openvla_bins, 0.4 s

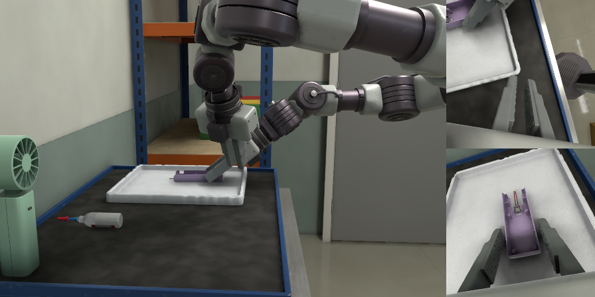R -35 65 1126, -78 61 14, 3 -19 98, 56. L 29 35 926, 20 78 59, 84 18 -51, 14. Camera 308, 0 -98 -20

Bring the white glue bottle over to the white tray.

138 96 121 128 128 128 136 104 134 121 133 80 114 118
